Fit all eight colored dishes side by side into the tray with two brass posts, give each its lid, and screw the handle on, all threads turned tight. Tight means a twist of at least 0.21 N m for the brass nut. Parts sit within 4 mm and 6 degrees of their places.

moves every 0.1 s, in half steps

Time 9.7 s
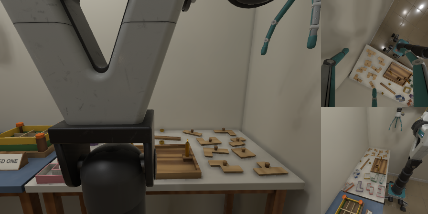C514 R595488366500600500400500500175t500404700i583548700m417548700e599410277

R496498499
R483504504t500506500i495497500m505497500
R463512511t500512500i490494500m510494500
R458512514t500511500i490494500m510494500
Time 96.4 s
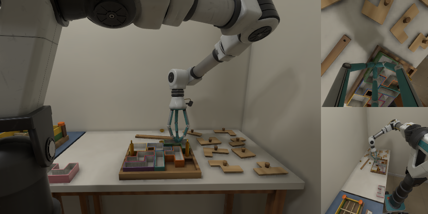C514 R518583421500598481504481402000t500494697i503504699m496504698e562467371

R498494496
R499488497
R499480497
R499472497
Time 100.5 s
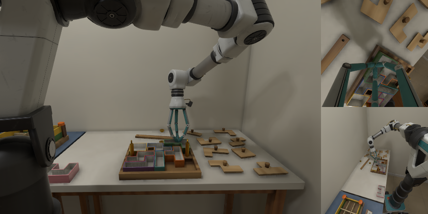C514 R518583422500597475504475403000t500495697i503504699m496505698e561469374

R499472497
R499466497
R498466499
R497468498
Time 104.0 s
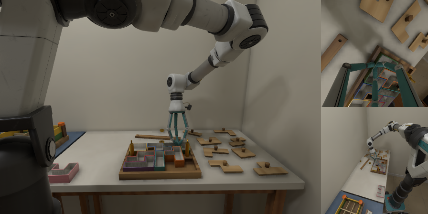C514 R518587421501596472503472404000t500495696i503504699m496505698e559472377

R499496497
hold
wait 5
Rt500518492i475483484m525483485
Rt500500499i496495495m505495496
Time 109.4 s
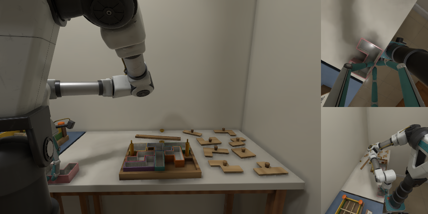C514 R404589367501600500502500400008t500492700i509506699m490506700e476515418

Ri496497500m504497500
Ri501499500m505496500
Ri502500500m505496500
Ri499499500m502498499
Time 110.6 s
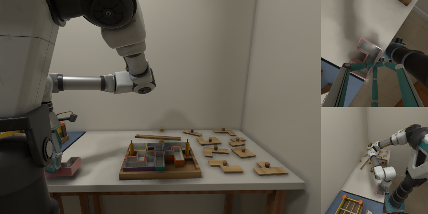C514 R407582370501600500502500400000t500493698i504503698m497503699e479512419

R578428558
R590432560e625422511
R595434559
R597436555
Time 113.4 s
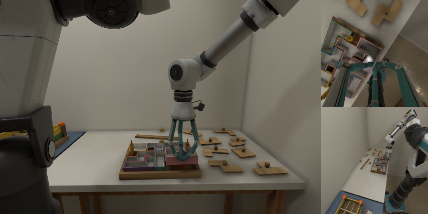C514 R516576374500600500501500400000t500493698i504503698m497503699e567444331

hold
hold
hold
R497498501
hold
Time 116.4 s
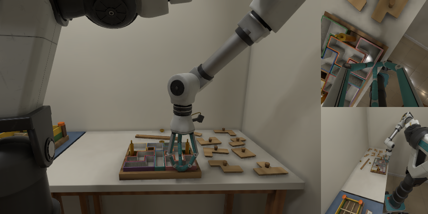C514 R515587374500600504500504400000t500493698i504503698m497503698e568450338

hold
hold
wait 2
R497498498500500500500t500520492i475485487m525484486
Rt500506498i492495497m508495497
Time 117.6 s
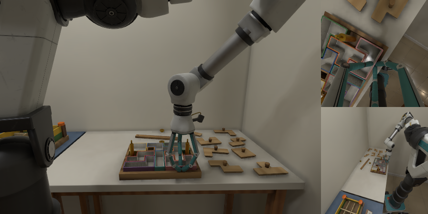C514 R515587374500600504500504400009t500488698i508506698m493506699e568450338

Rt500491501m489505501
Ri506503501
R498494499m497501500
R498476499
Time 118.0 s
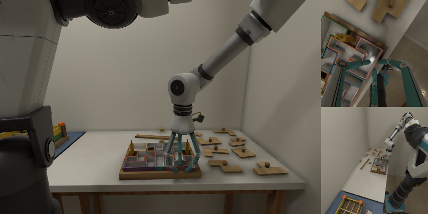C514 R516587374500600504500504400029t500479699i518511700m482511700e568450338

R499456502
R502434517500504500500
R507420536500508500500
R512416555499514502500
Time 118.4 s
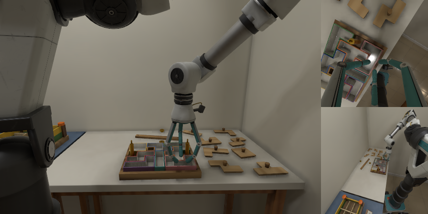C514 R517577377500600504498504400030t500479699i518511700m482511700e567444332

R517416567499516502500e494482467
R520422578499518502500
R524432587500520500500
R529454604500524500500
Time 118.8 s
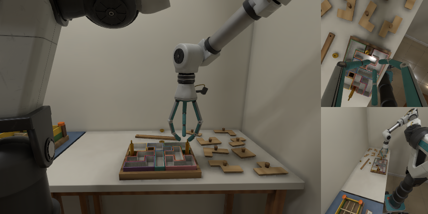C514 R521563391500600503487503401030t500479699i518511700m482511700e566442329

R532476617500526500500
R536500626497528501500
R535514628497528501500
R536524626500528500500
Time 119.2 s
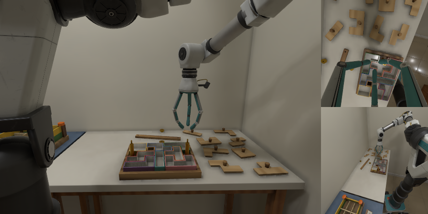C514 R527561413499600501470501404030t500479699i518511700m482511700e567449342

R535526625501528498500
R537528622501528498500
R534530623501528498500
R535534621501528498500
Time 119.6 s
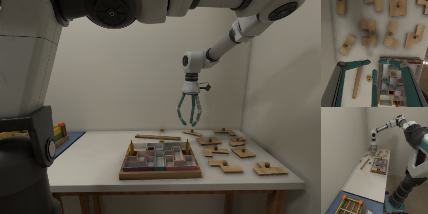C514 R534566436499600501454500411030t500479699i518511700m482511700e566458359

R534536618501528498500
R533540615500528500500
R532542610500526500500
R529548599501524498500
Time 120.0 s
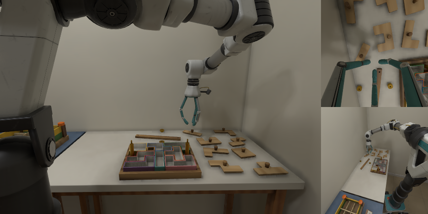C514 R541574457499600499439499420030t500479699i518511700m482511700e560469376

R524548583502520497500e455548580
R515544550
R508534523
R501518503503502499500
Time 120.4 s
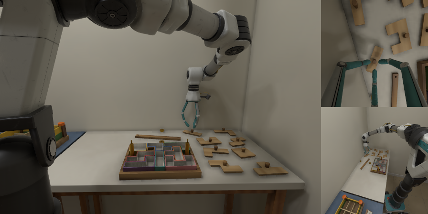C514 R544583469500600499433499426030t500479699i518511700m482511700e554476386

hold
hold
hold
R499498497
R499502497t500502501i497498500m503498500
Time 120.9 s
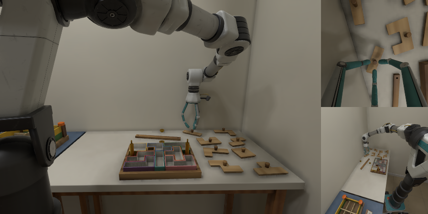C514 R544584469500600500432500427030t500479699i518511700m482511700e554476386

R499516497t500504501i496497500m504497500
R498528495t500505500i496497500m504497500
R498532495t500506500i495497500m504497500
R500526496t500506500i495498500m504498500
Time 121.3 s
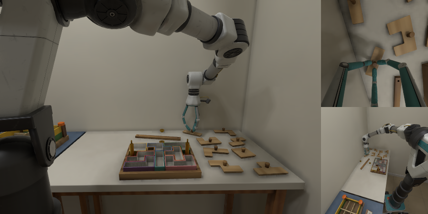C514 R544588469500600500432500427020t500484700i514508700m486508700e553478387

R499514497t500505500i495498500m504498500
R498504496t500501500i499500500m501500500
Rt500506498i492495497m508495497
Rt500512495i485491493m516491493
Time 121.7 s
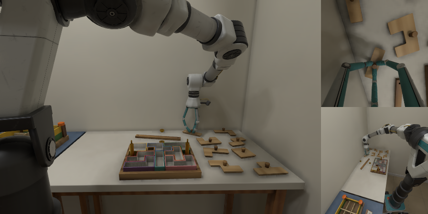C514 R544591469500600500432500427011t500489699i510506699m489506699e552479387

Rt500517493i480488490m521488490
hold
Rt500515494
R498492496
R496474495500502500500
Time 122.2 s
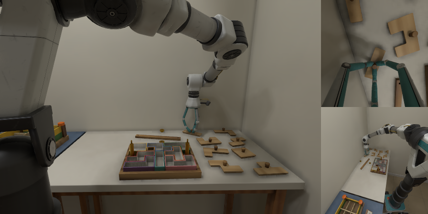C514 R544591469500600500432500427008t500490699i509505699m490506699e552479387

R492456486500506500500
R475440458500514500500
R458436428500524500500
R444438404500532500500
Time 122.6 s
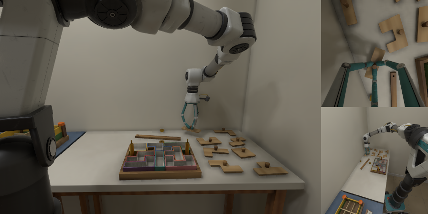C514 R541582463500600500427500432008t500490699i509505699m490506699e557473381

R437444393500536500500
R431450390497538501500
R432456388497538501500
R432466385497540501500
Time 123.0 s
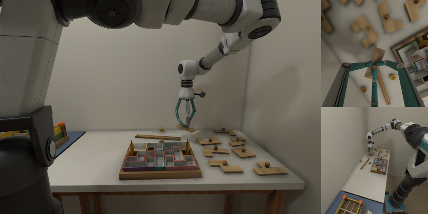C514 R529573444501600501413501451008t500490699i509505699m490506699e563465369

R429476382499540502500
R427486381499540502500
R427492378499542502500e510480453
R426498380499542502500
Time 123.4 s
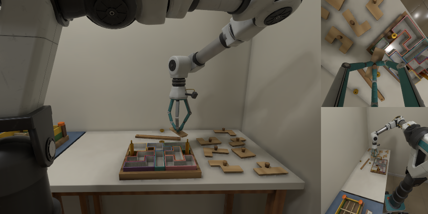C514 R518570425501600501404501471008t500490699i509505699m490506699e566459359

R426500380499542502500
R428504379497542501500
R429510382497542501500
R433520391497538501500
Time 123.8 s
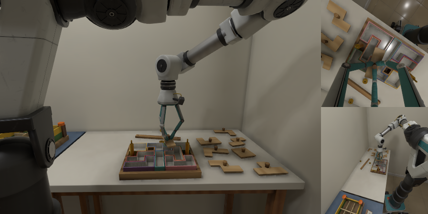C514 R504571401501600501400501500008t500490699i509505699m490506699e567457355

R441526405499532502500
R462532437499522502500
R479530468
R493520489
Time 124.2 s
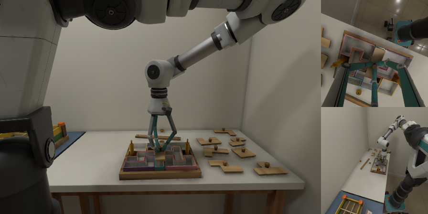C514 R496577389500600500401500515008t500490699i509505699m490506699e566459358

hold
hold
hold
R498498499
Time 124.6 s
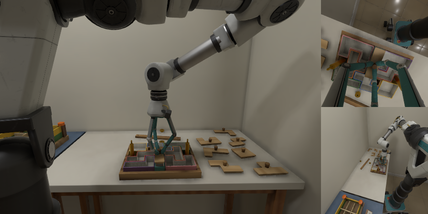C514 R496578388500600500401500515008t500490699i509505699m490506699e566459358

hold
hold
R499498497
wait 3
R498500499
R499502497498498499500
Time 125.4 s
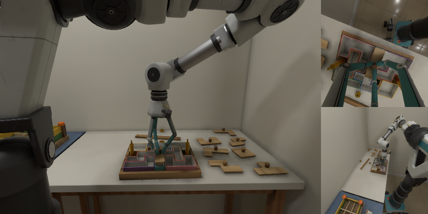C514 R496578388500600500401500515008t500490699i509505699m490506699e566459358

R499506497t500514495i481490492m519488491
R499508497
R498510499500498500500
R497512498
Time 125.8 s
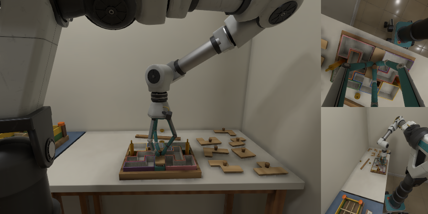C514 R497580388500600499401500515008t500490699i509506699m490506699e566460359

R498512496
R498512496
R499508497
hold
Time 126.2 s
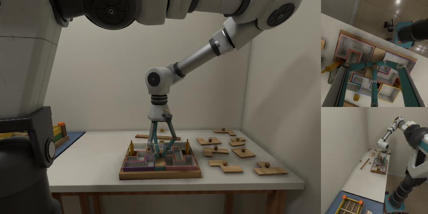C514 R497582388500600499401500514008t500490699i509505699m490506698e565461360

R498498499
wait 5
Rt500509497i487493495m513492495
Rt500502499i497498499m503498499
Rt500499500i501500500m499500500
Rt500499500i501501500m499501500
Rt500499500i502501500m498501500
Rt500498500i502501500m498501500
Rt500492500i507504500m493504500
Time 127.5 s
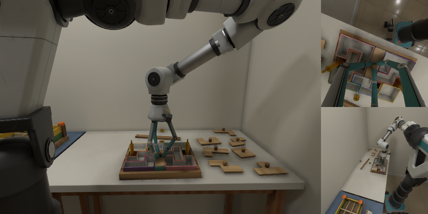C514 R497582388500600499401500514013t500488699i511507699m488507699e565461360

Rt500490500i509505500m492505500
Rt500491501i506503501m492505501
Rt500498500m494503501
R498492496t500501500
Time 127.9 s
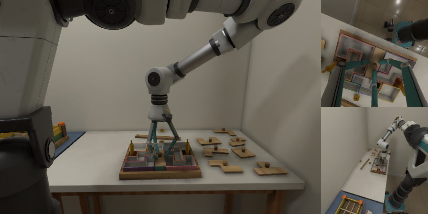C514 R497582388500600499401500514032t500477699i518511699m480512699e565461360

R498474496
R504454498500498500500m501499500
R524436498500490500500m504498500
R556432499500480500500
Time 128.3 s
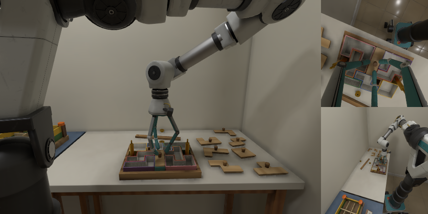C514 R498575388500600499401500512032t500478699i519511700m479512699e566457355

R592442499500466500500
R620460499502456501500e494412381
R636476499502448501500e487420389
R640488496502446501500e483438408
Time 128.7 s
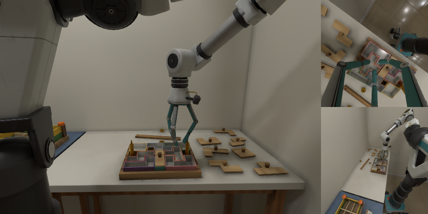C514 R518567388499600499401499487031t500478699i519511700m481511699e566442336

R638506496500446500500e487460438
R634524495501448498500e492480461
R629540495501450498500e498500483
R621550493503452499500e503514490
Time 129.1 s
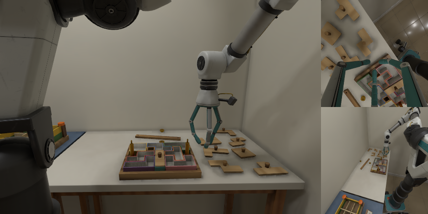C514 R543571388499600499410499457031t500478699i519511700m481511699e564436327

R608556492503456499500e507526499
R585556493501464498500e510534510
R549550495501478498500
R519538499501490498500
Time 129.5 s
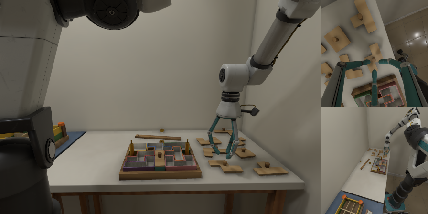C514 R559581386499600500422499438031t500478699i519511700m481511699e565441327

R503522499
hold
hold
hold
